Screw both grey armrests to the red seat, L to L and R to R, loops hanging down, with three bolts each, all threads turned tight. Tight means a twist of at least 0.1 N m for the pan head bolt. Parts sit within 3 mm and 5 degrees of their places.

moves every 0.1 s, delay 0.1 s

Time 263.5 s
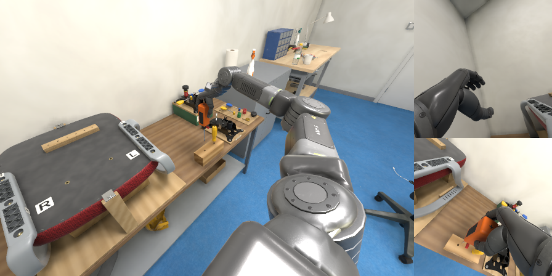C540 R498599416494600494426500567036t516521624i524571626m507572626r490543556l478541551e569557345 L370588253435529571537593497060t515491624i521416625m504416625r487415621l472413609e446622153 E452540

R499520499
R499511499
R499503499
hold
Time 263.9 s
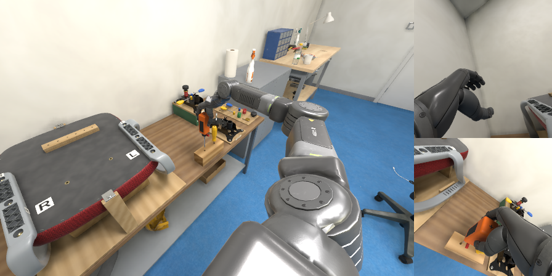C540 R498610416494600494426500567036t516521624i524571626m507572626r490543556l478541551e570560344 L370588253435529571537593497060t515491624i521416625m504416625r487415621l472413609e446622153 E452540

hold
R500498499
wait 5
R498497499e499497501
R497497499e499496501
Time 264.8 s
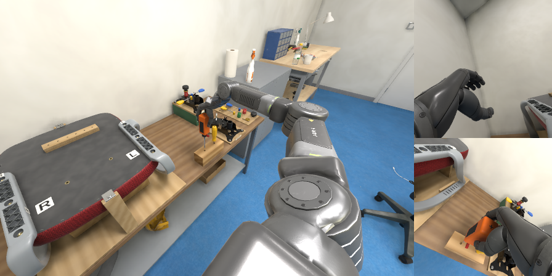C540 R498611416494600494426500567036t516521624i524571626m507572626r490543556l478541551e570560344 L370588253435529571537593497060t515491624i521416625m504416625r487415621l472413609e446622153 E452540

hold
hold
hold
R501501499
